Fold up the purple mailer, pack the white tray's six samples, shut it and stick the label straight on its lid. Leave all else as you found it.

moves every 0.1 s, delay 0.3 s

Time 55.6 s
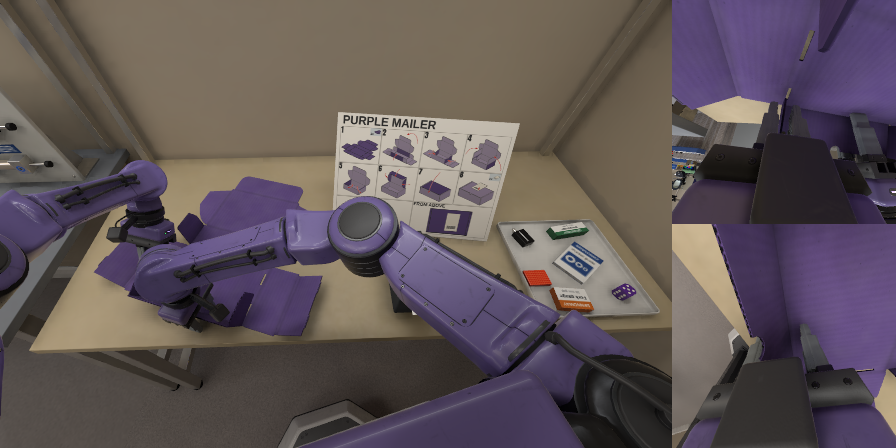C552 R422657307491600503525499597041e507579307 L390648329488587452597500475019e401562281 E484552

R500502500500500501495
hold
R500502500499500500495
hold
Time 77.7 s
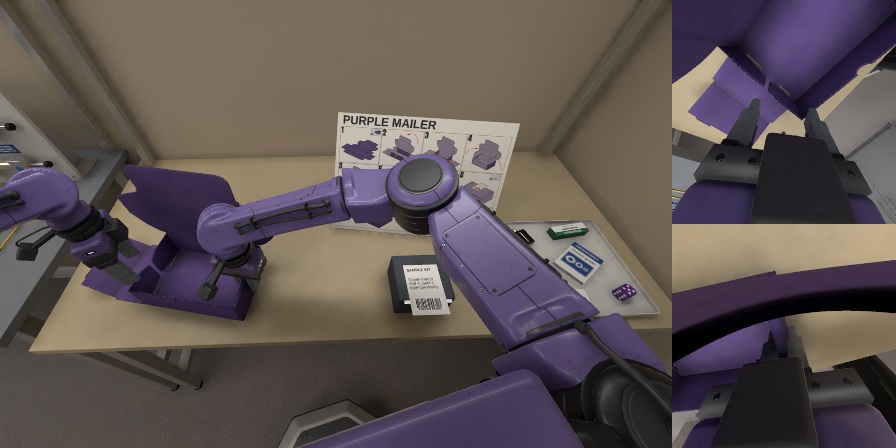C552 R447652323500600500599500484014e527571319 L387634324510599496548492413064e374550248 E484552

R533500503500493500504 L501499483495462495495e494497480
R532501503500493499500 L500500483496462495500e494499478
R532500503500493499500 L499500483496462495495e494498478
R533500503500492499500 L499500484496464495500e495498478
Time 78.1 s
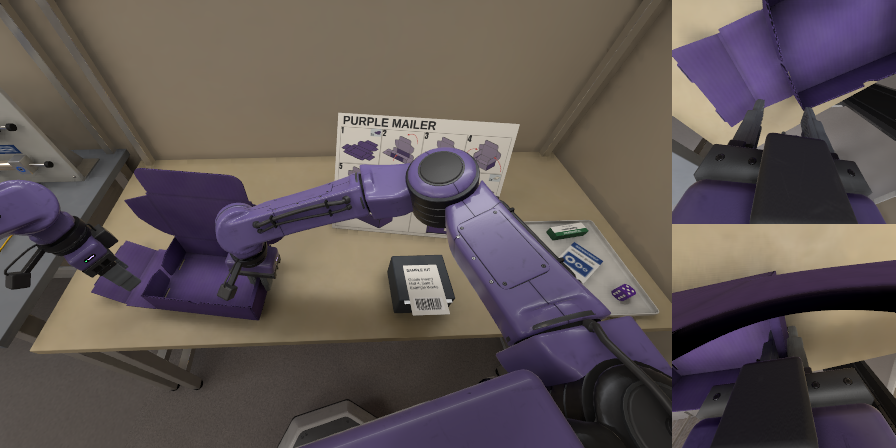C552 R456652324500600500600500490014e536570322 L387634318517598498581484444054e372548241 E484552

R534500503500492500500 L500500489497475496495e496500485
R533500503500492500500 L501500494498488498500
R533500503500493499500 L501499499499497499495
R532500503500493499500 L500503500499499500500
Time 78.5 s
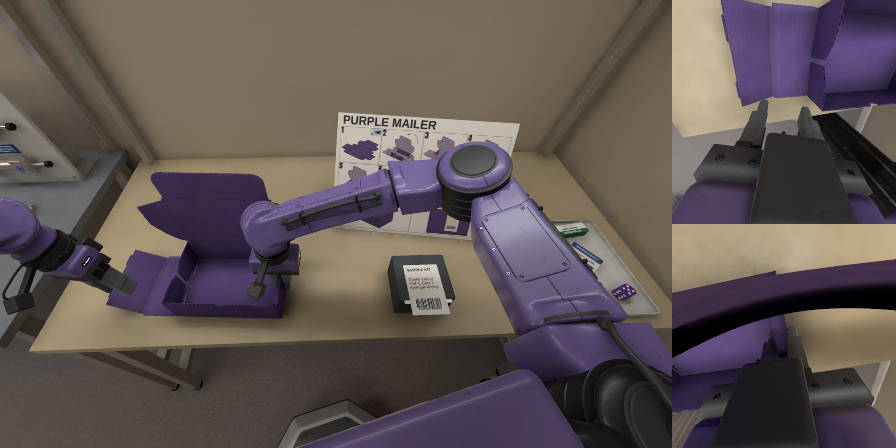C552 R467652325500600500600500499013e547569324 L387634312523597503597478487044e370547233 E484552

R532500503500493499500 L499517502498491499495
R531500503500493500500 L499534504496484498500
R522500502e521500497 L501549504496485498495
Re511503499 L503552504498491499500
